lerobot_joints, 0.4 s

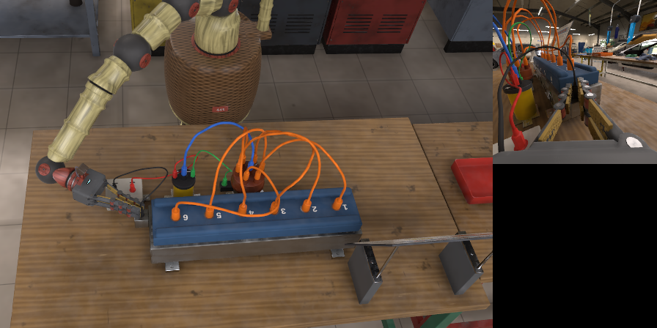R joints 47 67 28 31 79 99 50, 718 -346 945, 55 83 -5, 83 -55 2, 12. Torso joints 222. Base. Camera 1589 -351 2262, -59 21 -78, 20 97 11
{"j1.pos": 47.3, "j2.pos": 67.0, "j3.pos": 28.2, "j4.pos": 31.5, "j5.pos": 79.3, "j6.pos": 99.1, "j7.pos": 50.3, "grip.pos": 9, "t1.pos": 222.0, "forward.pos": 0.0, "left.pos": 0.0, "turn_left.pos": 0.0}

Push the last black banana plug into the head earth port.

{"j1.pos": 47.3, "j2.pos": 66.4, "j3.pos": 28.5, "j4.pos": 31.9, "j5.pos": 78.8, "j6.pos": 98.9, "j7.pos": 50.3, "grip.pos": 20, "t1.pos": 222.0, "forward.pos": -0.1, "left.pos": 0.1, "turn_left.pos": 0.0}
